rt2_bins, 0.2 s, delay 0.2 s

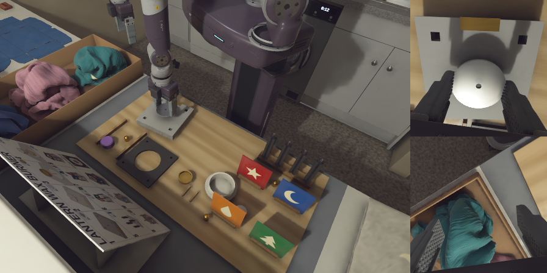R 313 -289 206, 0 0 -100, 0 100 0, 94. L 319 12 69, -1 0 -100, -35 94 1, 62. Base. Camera 595 617 720, -39 -50 -78, -83 56 6

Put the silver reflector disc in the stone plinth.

0 128 128 128 128 128 128 0 128 129 127 128 128 128 100 128 128 128
